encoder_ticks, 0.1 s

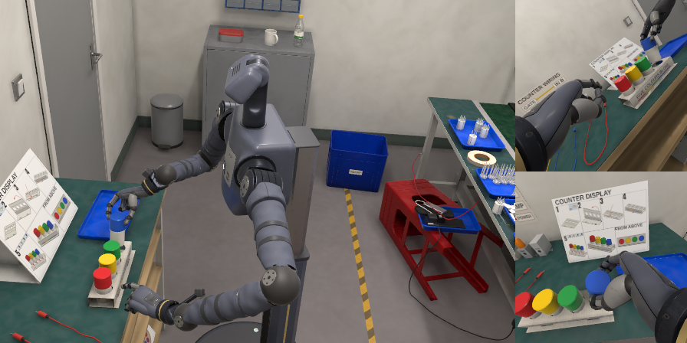R joints 9 34 -40 131 -6 -72 105, 476 -101 155, 41 57 -71, 81 -58 0, 48, tips 16 15 124, 24 77 126, 7 77 125, -11 42 56, -22 42 51. L joints 15 83 -60 110 40 24 19, 439 283 121, 44 -42 -79, -57 54 -61, 0, tips 33 -78 95, 29 -110 121, 5 -40 64, -10 -38 59, -22 -37 54. Torso joints 824. Base. Camera 428 1483 1342, -22 -82 -53, -97 22 7
2147,2430,1594,3535,1977,1232,3244,48,16,15,124,24,77,126,7,77,125,-11,42,56,-22,42,51,2222,2990,1363,3297,2507,2326,2263,0,33,-78,95,29,-110,121,5,-40,64,-10,-38,59,-22,-37,54,824,0,0,2048

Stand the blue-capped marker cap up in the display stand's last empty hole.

2148,2420,1585,3535,1970,1231,3245,33,18,34,121,23,68,124,6,68,123,-11,43,56,-21,41,52,2222,2990,1363,3298,2508,2325,2262,0,33,-78,95,29,-110,121,5,-40,65,-10,-38,59,-22,-37,55,824,0,0,2048
